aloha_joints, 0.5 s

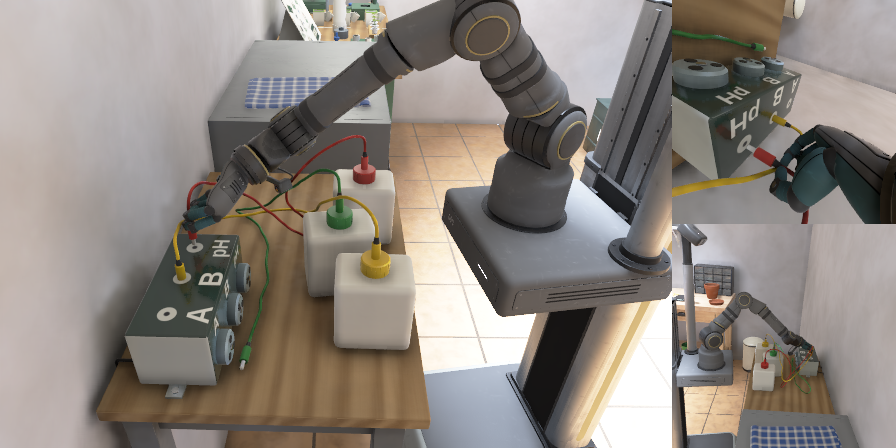R joints -24 37 -33 102 -57 -41 -19, 652 39 155, 85 -24 -48, 23 97 -7, 0, tips 15 33 90, 16 48 91, 5 38 53. Torso joints 530. Base. Camera 522 714 591, -13 -81 -57, -99 15 1
[-0.416, 0.638, -0.571, 1.777, -0.995, -0.724, -0.337, 0.00, 0.015, 0.033, 0.090, 0.016, 0.048, 0.091, 0.005, 0.038, 0.053, 0.530, 0.000, 0.000, 0.000]

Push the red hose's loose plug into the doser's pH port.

[-0.416, 0.651, -0.567, 1.779, -0.974, -0.729, -0.355, 0.00, 0.016, 0.038, 0.088, 0.016, 0.044, 0.089, 0.005, 0.038, 0.053, 0.530, 0.000, 0.000, 0.000]
